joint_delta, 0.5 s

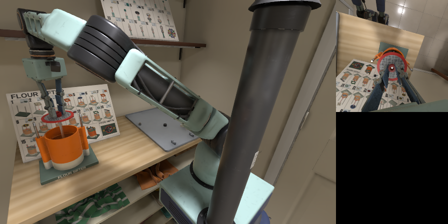R joints -72 54 -79 66 53 95 -20, 491 350 251, 0 0 -100, -48 87 0, 21. Torso joints 345. Base. Camera -167 374 499, 70 -59 -40, -63 -78 6

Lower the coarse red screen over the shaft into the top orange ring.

R462512492577517435472479 B500500500
